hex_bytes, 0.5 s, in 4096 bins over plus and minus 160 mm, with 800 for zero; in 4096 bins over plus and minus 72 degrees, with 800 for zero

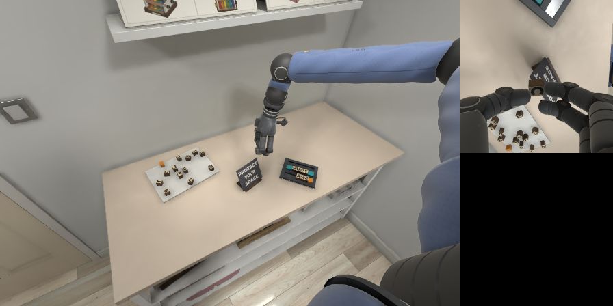R 126 632 665, -15 99 -5, 14 -3 -99, 15, tips 0 -20 158, 15 20 160, -15 14 159. Camera 807, 0 70 71, 100 0 0

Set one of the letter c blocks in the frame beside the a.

DDC9459188897F0ADEFFF800800800800800800800800800
